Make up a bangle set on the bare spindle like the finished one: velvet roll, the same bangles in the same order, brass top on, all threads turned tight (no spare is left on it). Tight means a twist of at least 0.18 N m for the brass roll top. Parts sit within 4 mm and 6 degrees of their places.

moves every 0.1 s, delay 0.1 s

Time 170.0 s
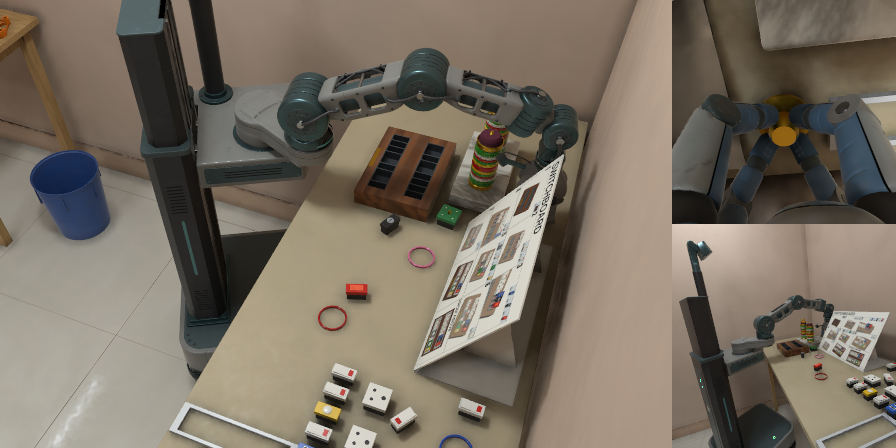C548 R614777507500600500595500530021t500480657i520500657m500521657r479500657e546694522

R505483502499496500500
R507478505500494500500
R510476505500493500500
R510475505500491500500
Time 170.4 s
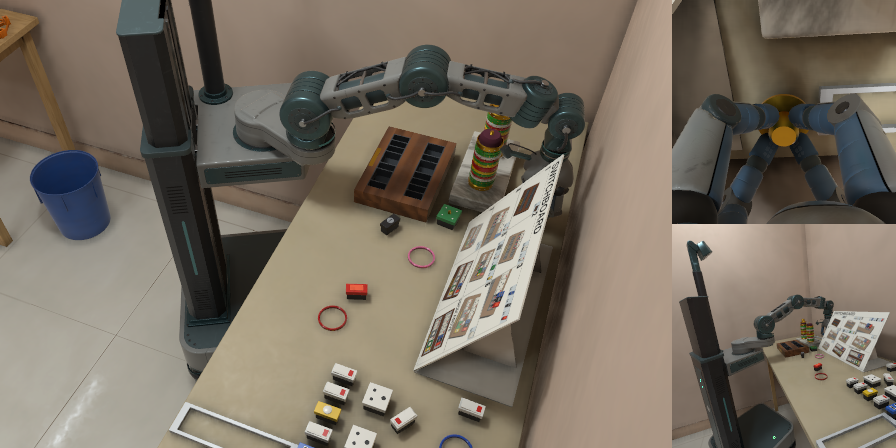C548 R616769508500600500593500536021t500480657i520500657m500521657r479500657e547693524

R509474507500490500500
R506472507500490500500
R504469508500489500500
R500465510500488500500
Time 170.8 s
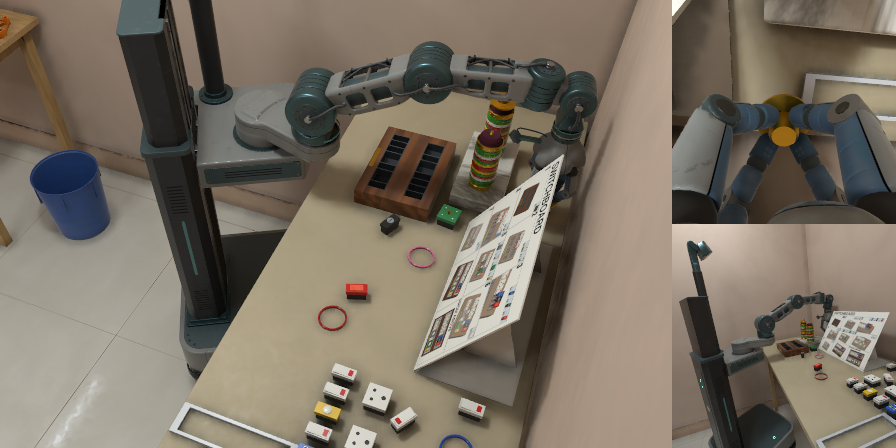C548 R620758510500600500587500549021t500480657i520500657m500521657r479500657e549693527

R495463511500488500500
R488461513500489500500e489471512
R481460514500490500500e483464512
R475461516500491500500e475465509
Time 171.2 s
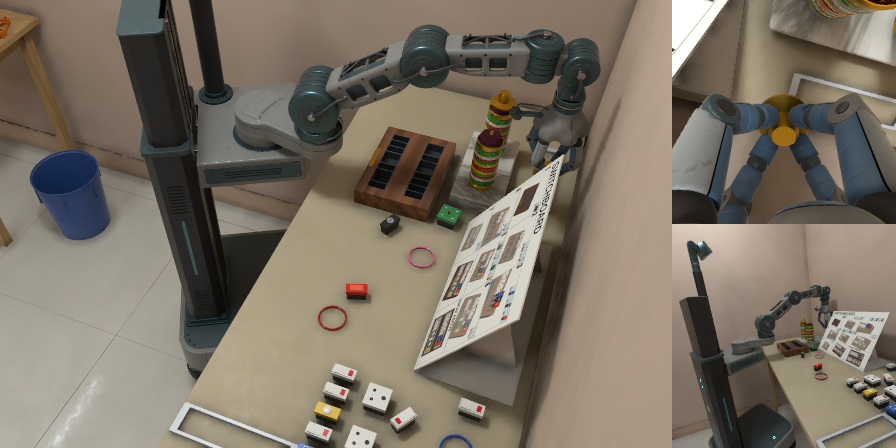C548 R617742515500600500578500563021t500480657i520500657m500521657r479500657e547685530

R470465516500492501500
R465471517500494501500
R463476521500494501500
R460483522500495501500
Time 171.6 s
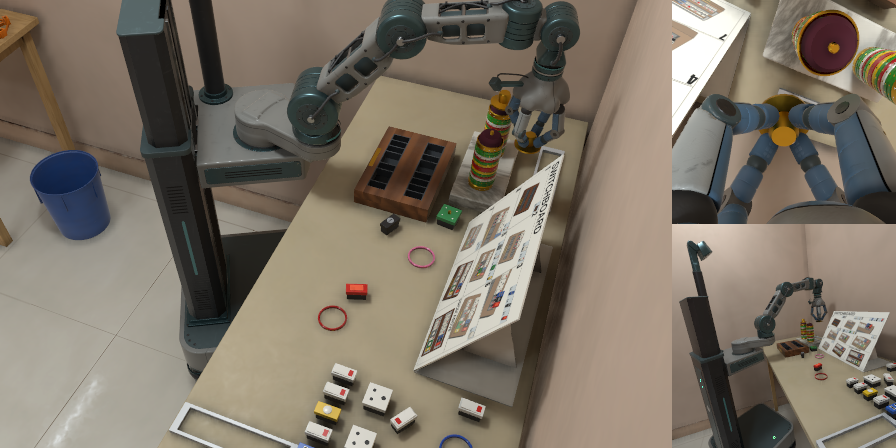C548 R604728523501600500570500571021t500480657i520500657m500521657r479500657e534671534

R462491522500496501500
R470501518
R481506513500498501500
R491506507
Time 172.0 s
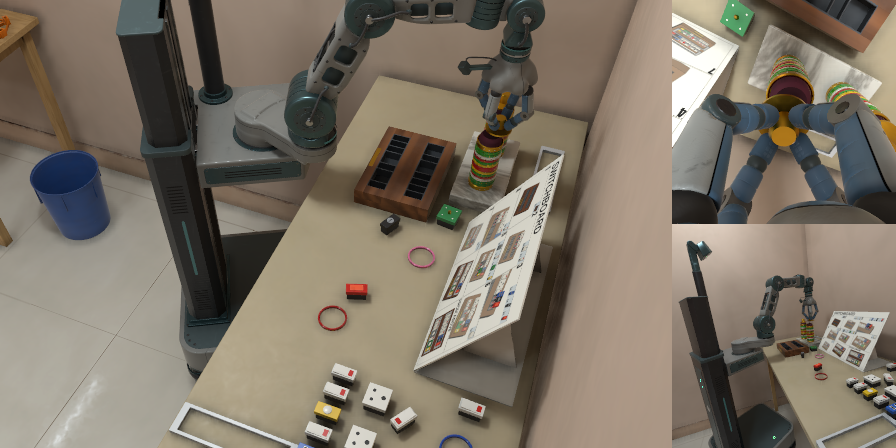C548 R590726531501600499566500575021t500480657i520500657m500521657r479500657e519661536

hold
hold
hold
R500502499
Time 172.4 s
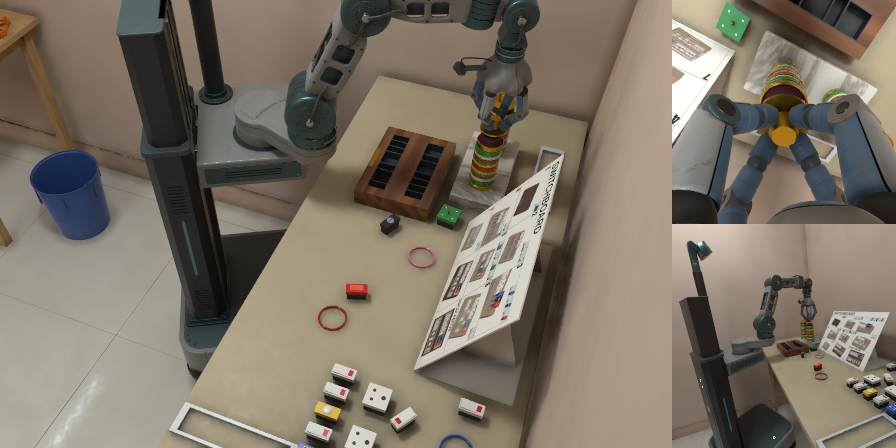C548 R589727532500600500566500576021t500480657i520500657m500521657r479500657e517660537

R499504499
R499505500
R500505500t500512495m499480490
R500504500
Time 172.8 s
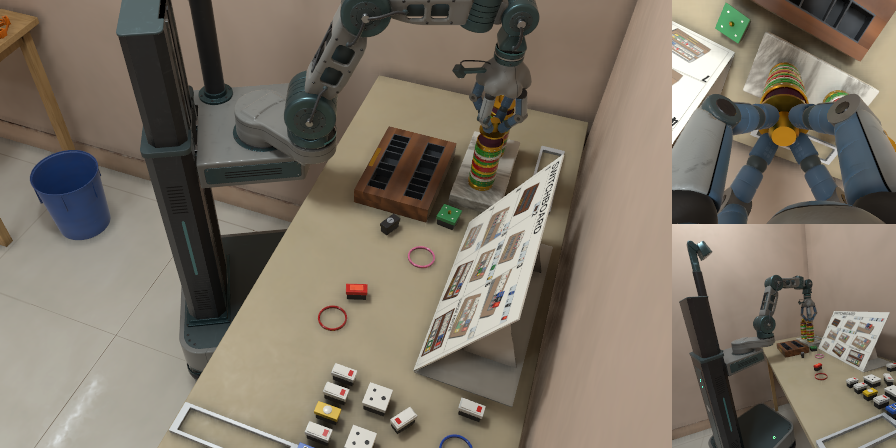C548 R588728532500600500566500576021t500480657i520500657m500521657r479500657e516661537

R500504500
Rm499480490r519501490
Rm499481490
Rm499481490
Rm499481490
R500501500500502500500t500514493i480501489m499478488r521501488
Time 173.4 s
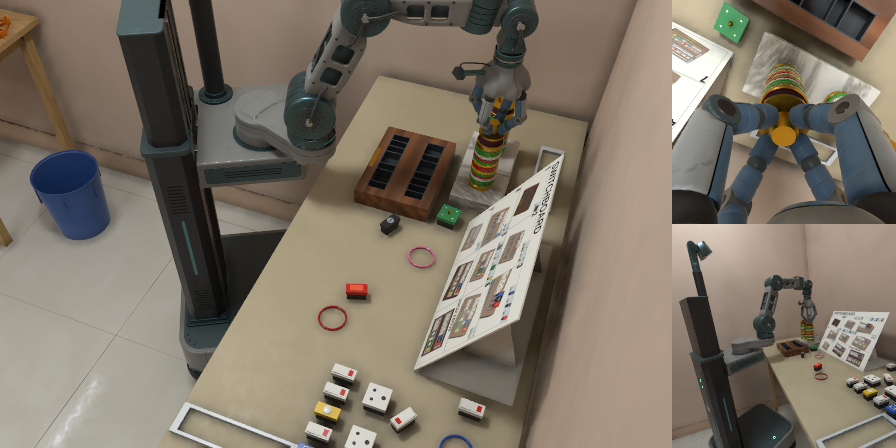C548 R588730532500600500566500575021t500480657i520500657m500520657r479500657e516661536

R500501500500508500500t500517491i476501486m499473485r526501485
R500501500500518500500t500518491m499473484
R500501500500534500500i475501486m499472484
R500501500500547500500m499472484
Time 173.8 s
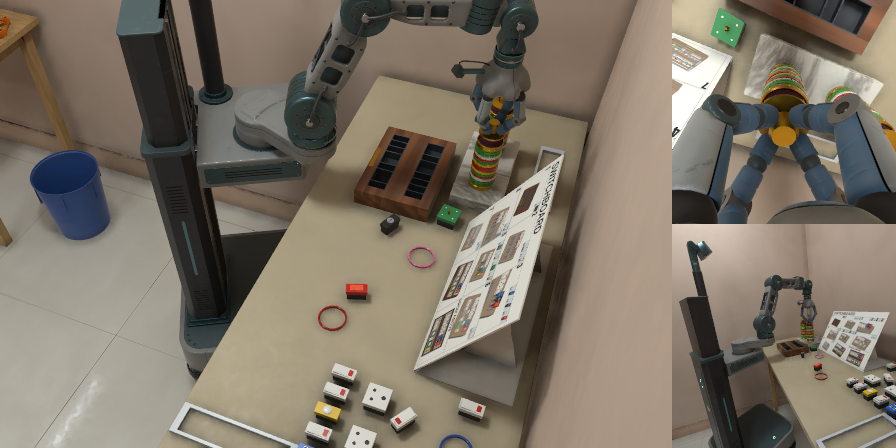C548 R588730532500600500575500566021t500480657i519500657m500520657r479500657e516660537

R500501500500554500500m499473484e500499501
R500501500500555500500m499473484
R500501499500555500500m499472484
R500501499500556500500m498472484
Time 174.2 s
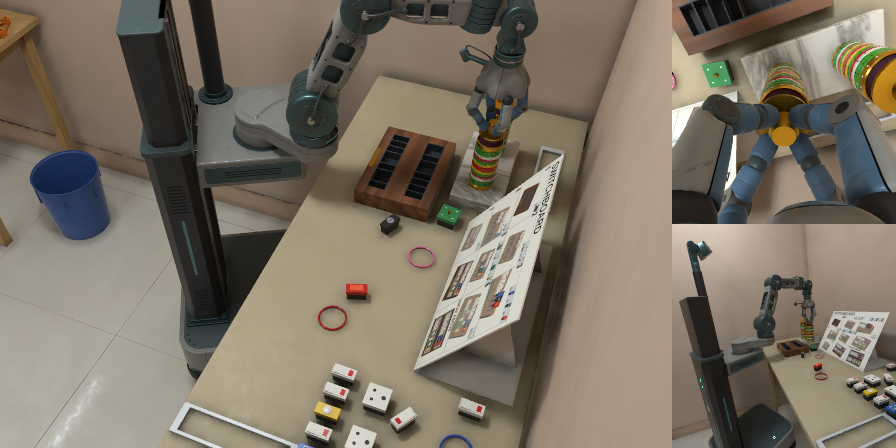C548 R588730533500600500600500500021t500480657i519500657m500520657r479500657e517660538

R500501499500556500500m498473484
R500501499500556500500m498472484
R500501499500555500500m498472484
R499501499500555500500m498472484
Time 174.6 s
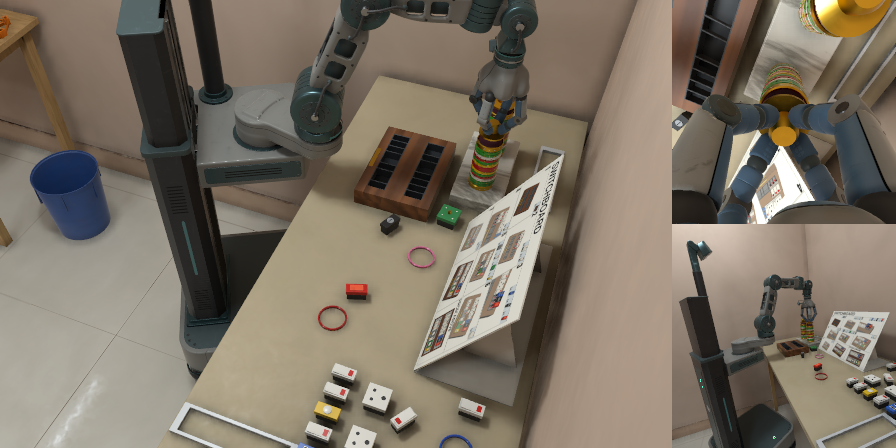C548 R589730533500600500569500427021t500480657i519500657m500520657r479500657e517659540

R499501499500556500500m498473484
R499501499500556500500m498473484e500499504
R499501500500555500500i475501485m498473484
R499501500500555500500m498472484r526501485
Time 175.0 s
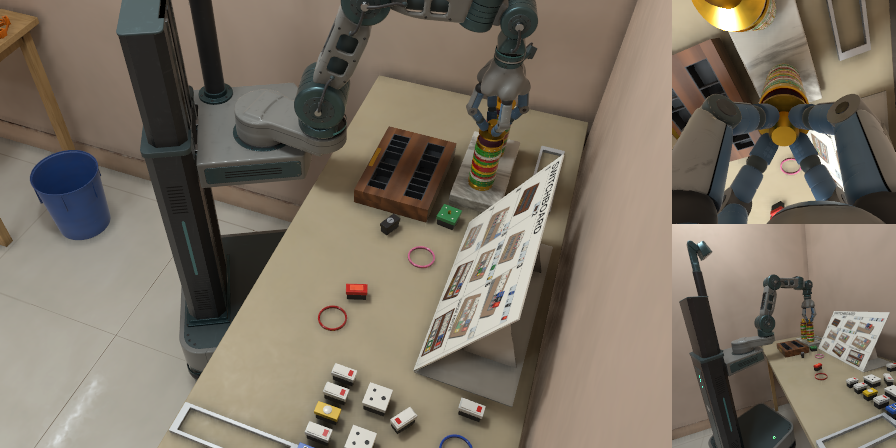C548 R589730532500600500495500400021t500480657i519500657m500520657r479500657e517658543

R499500500500556500500i475501485m498473484
R499500500500556500500m498473484
R499500500500555500500m498473484
R499500500500551500500t500513494i481500490m499479489r520500489
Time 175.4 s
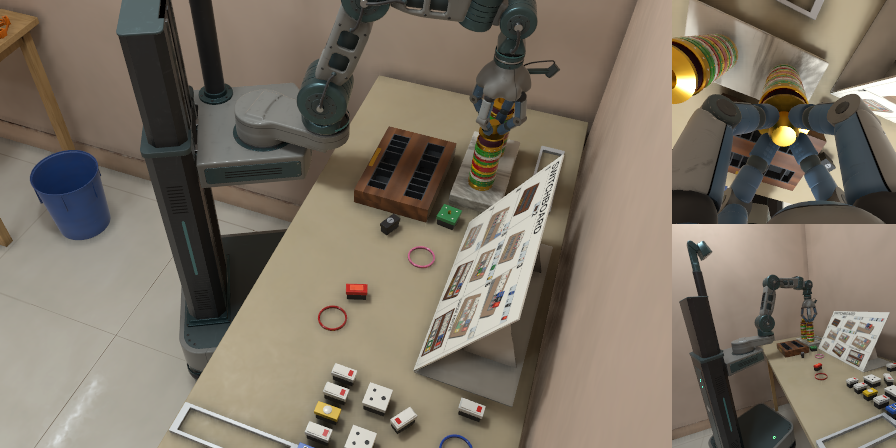C548 R589730532500600500424500435021t500480657i519500657m500520657r479500657e518658546

R499500500500533500500t500505498i493500497m499493497r507500497e500500502
R499500501500510500500t500499500i501500500m500501500r499500500
R499500501500480500500t500497500i503500500m500503500r497500500
R500500501500457500500t500495500i505500500m500505500r495500500
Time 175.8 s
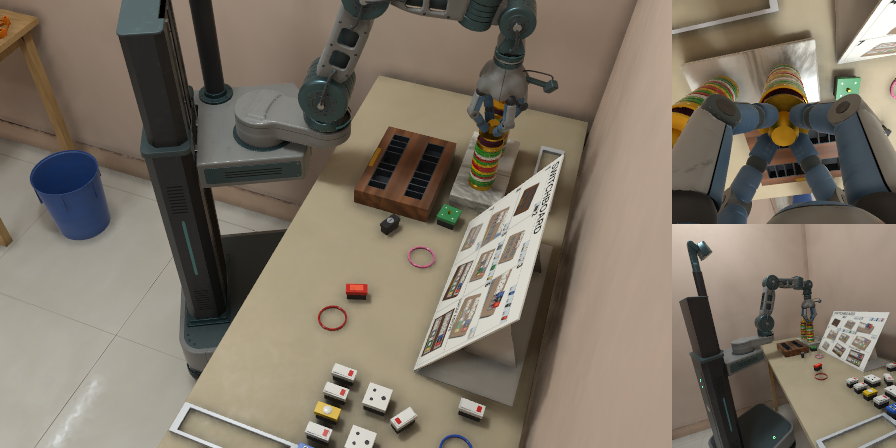C548 R589730532500600500403500478023t500479658i521500657m500521658r478500657e518658547

R500500500500446500500t500493500i507500500m500507500r493500500
R500499499500444500500i507500500m500505500r496500500
R500499500500444500500t500497500i503500500r498500500
R500500500500445500500
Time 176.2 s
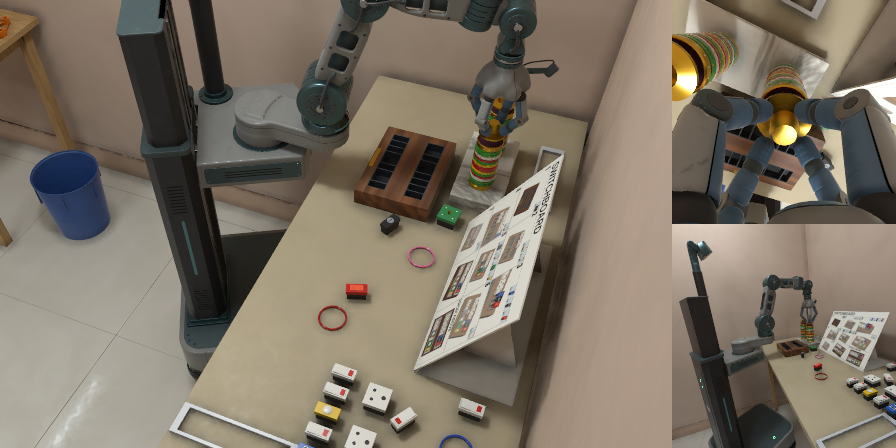C548 R588730532500600500440500420037t500472658i528500657m500528658r472500657e518658545

R500501500500445500500
R500500500500445500500e499501490
R500499500500445500500
R500500499500445500500
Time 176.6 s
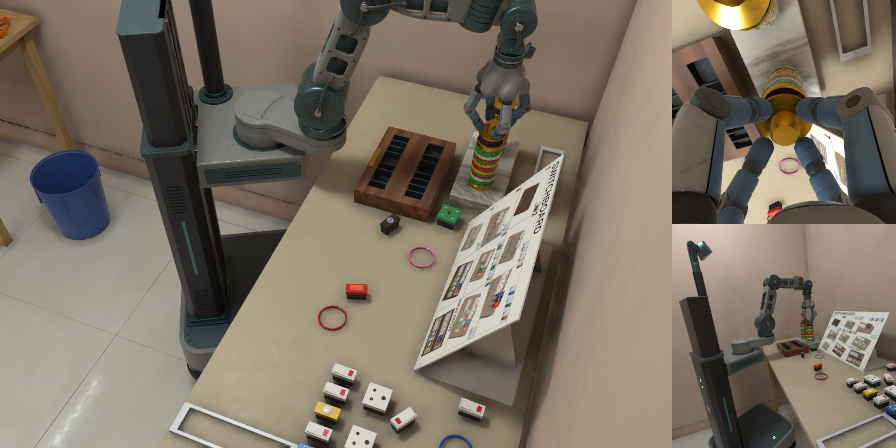C548 R588730533500600500517500401038t500471658i529500657m500528657r472500657e517658542

R500501500500444500500
R501500501500444500500
R500499500500445500500
R500500500500445500500
